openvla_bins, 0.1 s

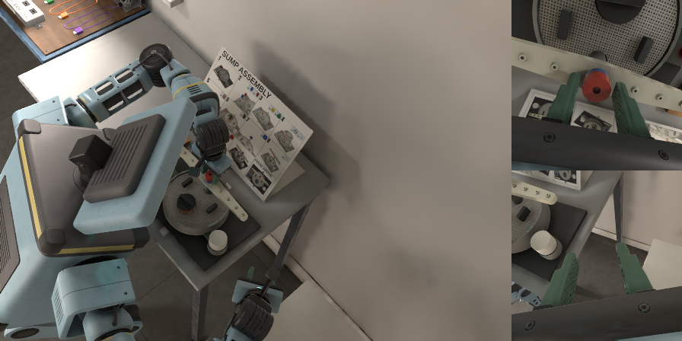R 15 266 1286, 11 -28 95, 97 25 -3, 43. L -133 12 1482, -11 52 85, -73 -62 29, 38. Base. Camera 2271, 12 -52 -84

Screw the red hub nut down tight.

128 128 128 128 128 128 101 128 128 128 133 106 93 88 128 128 128
